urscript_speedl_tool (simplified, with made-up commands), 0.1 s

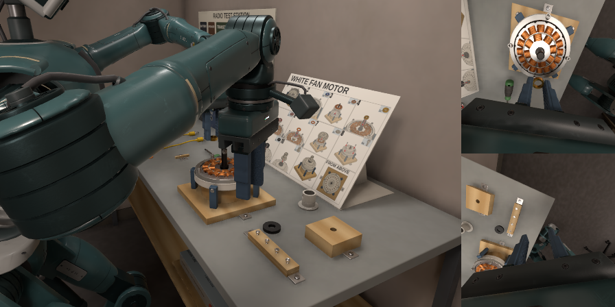R 29 235 478, 1 100 0, -44 1 -90, 40. L -45 275 842, -2 100 2, -89 -1 -46, 21. Base. Camera 436, 0 36 93, 100 0 0

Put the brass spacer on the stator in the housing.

right: speedl(in_tool([0.000, 0.000, 0.000, 0.00, 0.00, 0.00]), a=5)
right: rq_move(162)
left: speedl(in_tool([0.079, -0.017, -0.009, 0.00, 0.00, 0.00]), a=5)
left: rq_move(217)
set_base([0.000, 0.000, 0.00])
